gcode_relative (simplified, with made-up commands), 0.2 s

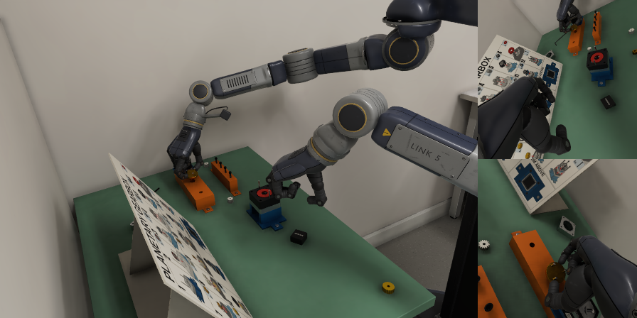R 599 -475 57, 0 -1 -100, 86 51 0, 20, tips 17 22 107, 17 70 108, 6 44 65, -10 41 58, -22 41 53. L 509 -60 171, 0 0 -100, -57 82 0, 27, tips 16 -18 107, 16 -76 108, 6 -44 74, -10 -40 66, -22 -39 60. Base. Camera 846 462 607, -35 -81 -47, -90 44 -9

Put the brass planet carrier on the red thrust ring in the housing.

T1 G91 G1 X-5.2 Y9.8 Z25.2 A0.0 B0.0 C0.0 S4.7
T1 M100 (middle) 0.0 0.3 -1.2
T2 G91 G1 X0.0 Y0.0 Z0.0 A0.0 B0.0 C0.0 S27.1
